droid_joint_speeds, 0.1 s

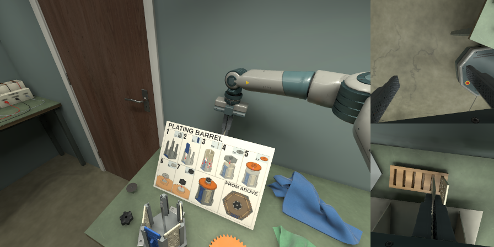R joints 105 32 -108 77 -75 81 -108, 721 -237 184, 2 3 -100, -51 -86 -4, 4. L joints 153 80 -120 111 -68 116 -147, 401 521 372, 0 0 -100, 0 -100 0, 128. Torso joints 677. Base. Camera 144 -6 623, 84 -7 -54, -8 -100 0

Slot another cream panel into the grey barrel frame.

[0.34, -0.04, 0.05, -0.03, 0.22, 0.30, 0.01, 1.00, 0.00, 0.00, 0.00, 0.00, 0.00, 0.00, 0.00, 0.00, -0.003, 0.000, 0.000, 0.00]
